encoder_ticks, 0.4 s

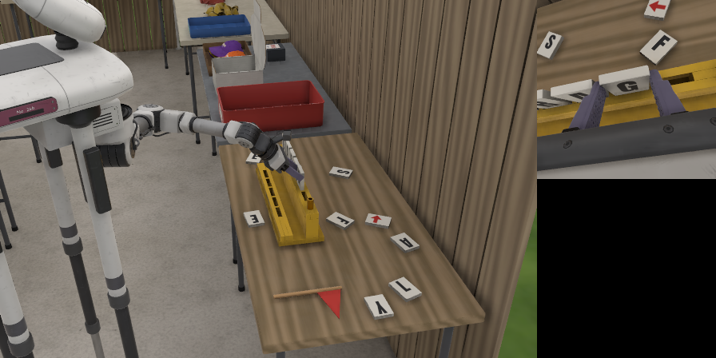R joints -51 79 94 119 135 58 -48, 797 -145 171, 64 -33 -69, -49 -87 -3, 55. Torso joints 677. Base. Camera -318 -1374 1120, 54 67 -51, 77 -64 -2
1469,2942,3123,3401,3590,2710,1504,55,677,0,0,2048

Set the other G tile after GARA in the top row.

1464,2932,3128,3393,3585,2696,1510,70,677,0,0,2048
